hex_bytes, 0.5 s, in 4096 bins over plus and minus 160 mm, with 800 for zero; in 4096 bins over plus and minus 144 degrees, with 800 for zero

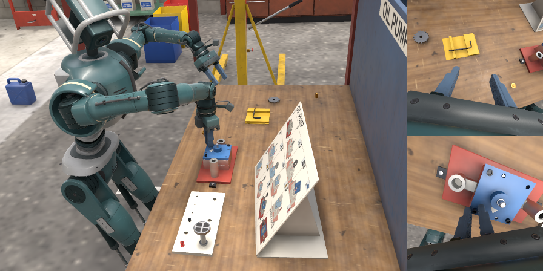R -40 808 1314, 0 100 0, 38 0 -93, 14. L 16 709 1660, 53 77 -37, -57 0 -82, 59. Base. Camera 1743, -4 51 86, 100 8 0

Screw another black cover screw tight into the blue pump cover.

7FC7FC7FE7FE8004BDDE8800800800800800800759800800800
